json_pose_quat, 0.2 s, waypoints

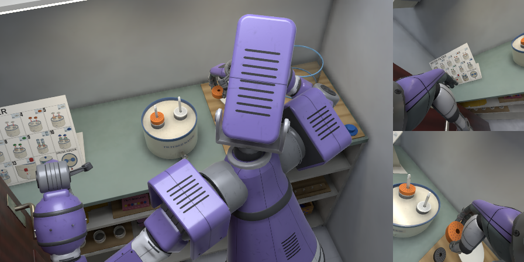R 460 -254 243, -1 0 -100, 100 -6 -1, 43, tips 14 18 124, 24 76 125, 6 76 125, -10 42 56. L 392 376 312, 0 0 -100, -100 0 0, 96, tips 15 12 123, 21 -106 124, 4 -106 125, -13 -107 122. Base. Camera -337 417 1307, 51 -36 -78, -61 -80 -3
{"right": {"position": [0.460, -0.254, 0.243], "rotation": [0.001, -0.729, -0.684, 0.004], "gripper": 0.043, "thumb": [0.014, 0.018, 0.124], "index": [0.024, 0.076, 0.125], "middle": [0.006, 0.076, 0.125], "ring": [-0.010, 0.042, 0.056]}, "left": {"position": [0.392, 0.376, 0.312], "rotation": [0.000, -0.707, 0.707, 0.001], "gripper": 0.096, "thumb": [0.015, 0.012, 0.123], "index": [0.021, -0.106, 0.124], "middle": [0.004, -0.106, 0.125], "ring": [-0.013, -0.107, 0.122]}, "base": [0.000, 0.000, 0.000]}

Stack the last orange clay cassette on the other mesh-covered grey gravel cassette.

{"right": {"position": [0.491, -0.202, 0.266], "rotation": [0.001, -0.673, -0.739, -0.001], "gripper": 0.029, "thumb": [0.016, 0.034, 0.121], "index": [0.022, 0.067, 0.124], "middle": [0.006, 0.067, 0.123]}, "left": {"rotation": [0.000, -0.707, 0.707, 0.000]}}
